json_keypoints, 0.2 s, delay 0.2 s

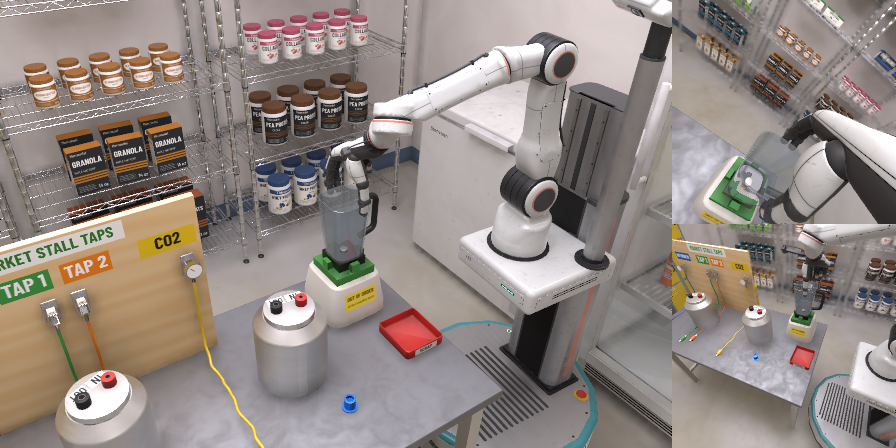R 518 -166 350, 0 0 -100, 8 -100 0, 107, tips 21 3 177, 34 132 178, 9 131 178, -14 57 90, -30 56 81. Base. Camera 1150 932 1120, -40 -73 -56, -88 48 0
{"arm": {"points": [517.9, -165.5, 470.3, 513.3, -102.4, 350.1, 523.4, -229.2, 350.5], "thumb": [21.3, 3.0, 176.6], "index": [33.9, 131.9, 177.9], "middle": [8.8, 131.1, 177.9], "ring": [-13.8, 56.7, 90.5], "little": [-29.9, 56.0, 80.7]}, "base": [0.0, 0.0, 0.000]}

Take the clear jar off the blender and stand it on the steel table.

{"arm": {"points": [523.2, -165.9, 497.5, 519.2, -110.3, 377.4, 528.2, -222.1, 377.6], "thumb": [22.6, 30.1, 176.3], "index": [32.8, 113.9, 178.9], "middle": [8.8, 117.2, 177.0], "ring": [-13.7, 57.8, 83.9], "little": [-29.8, 57.5, 75.3]}, "base": [0.1, 0.1, 0.000]}
